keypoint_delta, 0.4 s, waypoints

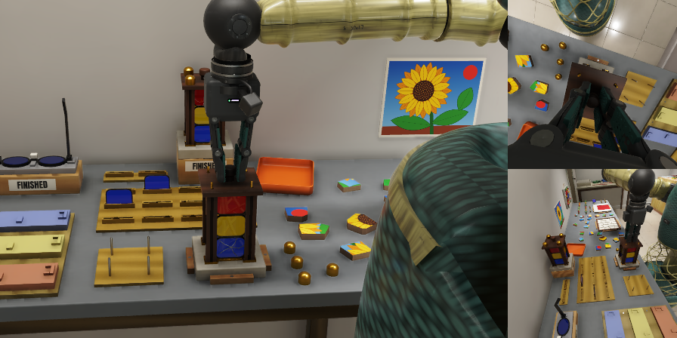R -23 448 1046, 0 100 0, -99 0 -14, 18. Base. Camera 1426, 1 40 92, 100 -3 0

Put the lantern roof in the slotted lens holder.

R499469506491501499508501502 B500500500
